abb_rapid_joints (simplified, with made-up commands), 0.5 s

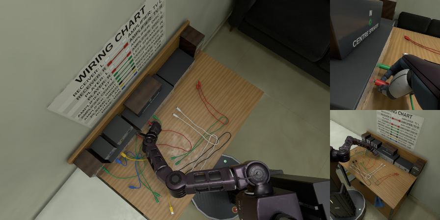R joints 84 -6 125 72 23 34 -47, 468 -475 41, 29 -38 -88, -79 -61 0, 0, tips 10 31 104, 13 50 105, 5 38 53, -8 36 47, -18 35 43. Torso joints 641. Base. Camera 410 -252 1240, -3 -24 -97, -99 14 0
MoveAbsJ [83.5,-5.6,125.0,71.7,22.6,33.7,-47.1], v10, fine, tool0;
g_MoveTo 0.1;
Set_thumb [9.9,31.0,103.6];
Set_index [13.1,49.8,105.2];
Set_middle [5.5,37.6,52.6];
Set_ring [-8.4,35.7,46.8];
Set_little [-18.3,35.0,42.5];
Set_torso [640.7];
Set_base [0.0,0.0,0.0];

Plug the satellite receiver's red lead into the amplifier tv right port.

MoveAbsJ [83.7,-3.3,126.9,66.7,17.3,36.4,-42.5], v40, fine, tool0;
g_MoveTo 0.0;
Set_thumb [19.2,60.8,88.1];
Set_index [20.1,19.6,88.2];
Set_ring [-8.4,36.7,46.8];
Set_little [-18.1,35.1,43.2];
Set_base [0.1,0.1,0.0];
